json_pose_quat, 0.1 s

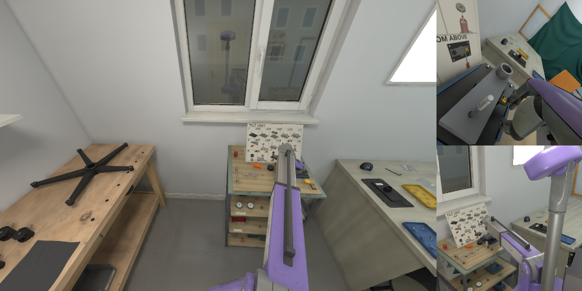R 609 -514 60, -1 0 -100, -29 -96 1, 23, tips 15 28 122, 22 66 123, 6 67 123, -9 31 78, -18 32 70. Base. Camera 39 150 798, 79 -18 -59, -23 -97 0
{"arm": {"position": [0.609, -0.514, 0.060], "rotation": [0.002, 0.989, -0.145, -0.003], "gripper": 0.023, "thumb": [0.015, 0.028, 0.122], "index": [0.022, 0.066, 0.123], "middle": [0.006, 0.067, 0.123], "ring": [-0.009, 0.031, 0.078], "little": [-0.018, 0.032, 0.070]}, "base": [0.000, 0.000, 0.000]}

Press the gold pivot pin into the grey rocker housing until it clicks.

{"arm": {"position": [0.616, -0.516, 0.060], "rotation": [0.002, 0.990, -0.140, -0.002], "gripper": 0.024, "index": [0.025, 0.068, 0.123], "ring": [-0.009, 0.031, 0.077]}}
